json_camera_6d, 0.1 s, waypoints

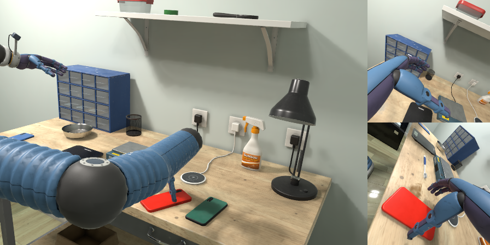R -65 229 1152, -7 94 33, -52 -32 79, 116, tips 15 -26 139, 23 109 142, 6 109 142, -11 110 138. L -502 -202 1339, 89 43 17, 4 31 -95, 116, tips 15 27 139, 23 -111 142, 6 -111 142, -11 -111 137. Camera 611, 5 -95 -30
{"right": {"position": [-0.065, 0.229, 1.152], "rotation": [-0.853, 0.118, -0.508, -0.518, -0.317, 0.795], "gripper": 0.116, "thumb": [0.015, -0.026, 0.139], "index": [0.023, 0.109, 0.142], "middle": [0.006, 0.109, 0.142], "ring": [-0.011, 0.110, 0.138]}, "left": {"position": [-0.502, -0.202, 1.339], "rotation": [0.463, -0.848, -0.260, 0.035, 0.310, -0.950], "gripper": 0.116, "thumb": [0.015, 0.027, 0.139], "index": [0.023, -0.111, 0.142], "middle": [0.006, -0.111, 0.142], "ring": [-0.011, -0.111, 0.137]}}

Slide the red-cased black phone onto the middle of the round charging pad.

{"right": {"position": [-0.066, 0.248, 1.155], "rotation": [-0.853, 0.115, -0.509, -0.517, -0.325, 0.792], "gripper": 0.116, "thumb": [0.015, -0.025, 0.139], "index": [0.023, 0.110, 0.142], "middle": [0.006, 0.109, 0.142], "ring": [-0.011, 0.109, 0.138]}, "left": {"position": [-0.502, -0.202, 1.340], "rotation": [0.460, -0.849, -0.261, 0.034, 0.311, -0.950], "gripper": 0.116, "thumb": [0.015, 0.027, 0.139], "index": [0.023, -0.111, 0.142], "middle": [0.006, -0.111, 0.142], "ring": [-0.011, -0.111, 0.137]}}
